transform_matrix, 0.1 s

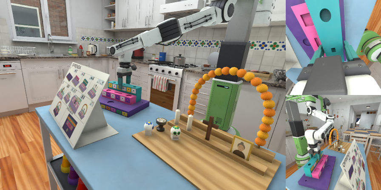R 667 -400 114, 1 0 -100, -98 -19 -1, 67. Base. Camera 1300 370 375, -69 -65 -30, -70 71 6
matrix: 0.191 -0.982 0.006 0.667 -0.982 -0.191 0.002 -0.400 -0.001 -0.006 -1.000 0.114; gripper: 0.067
base: 0.000 0.000 0.000

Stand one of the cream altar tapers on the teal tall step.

matrix: 0.191 -0.982 0.007 0.667 -0.982 -0.191 0.003 -0.400 -0.002 -0.007 -1.000 0.122
